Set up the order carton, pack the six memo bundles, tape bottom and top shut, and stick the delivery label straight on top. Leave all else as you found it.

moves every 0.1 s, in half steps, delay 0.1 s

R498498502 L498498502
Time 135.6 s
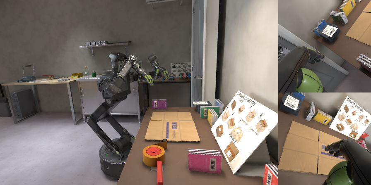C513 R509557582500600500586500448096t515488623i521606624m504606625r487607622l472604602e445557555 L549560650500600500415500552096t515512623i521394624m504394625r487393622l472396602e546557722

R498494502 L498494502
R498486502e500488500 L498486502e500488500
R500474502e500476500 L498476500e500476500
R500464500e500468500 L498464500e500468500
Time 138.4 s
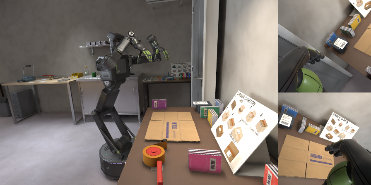C513 R509510582500600500586500448096t515488623i521606624m504606625r487607622l472604602e444510555 L550513650500600501415500552096t515512623i521394624m504394625r487393622l472396602e546510722

L496496501
hold
B500499500
B501495502
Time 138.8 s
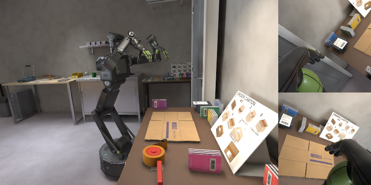C513 R509510582500600500586500448096t515488623i521606624m504606625r487607622l472604602e444510555 L549513650500600500415500552096t515512623i521394624m504394625r487393622l472396602e546511722

B502488505
R497498495 B503481509
B504474511
B506467514
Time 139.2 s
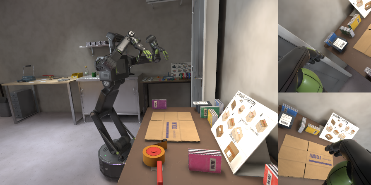C513 R509510579500600499587500450096t515488623i521606624m504606625r487607622l472604602e444510551 L548513648500600500414500550096t515512623i521394624m504394625r487393622l472396602e544510719

B507461516
B508456519
B508452521
B509448522
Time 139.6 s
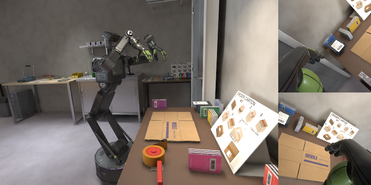C513 R508510565500600500589500455096t515488623i521606624m504606625r487607622l472604602e445510536 L543513636500600500411500546096t515512623i521394624m504394625r487393622l472396602e536510708

B510444524
B511440526
B511438527
B512436527
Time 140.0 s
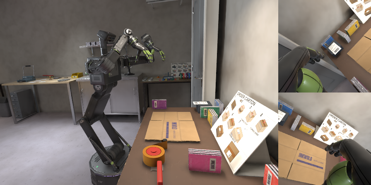C513 R507510551500600500592500461096t515488623i521606624m504606625r487607622l472604602e447510514 L538513623500600500408500540096t515512623i521394624m504394625r487393622l472396602e525511693

B512436527
B511436527
B511437527
B511439526
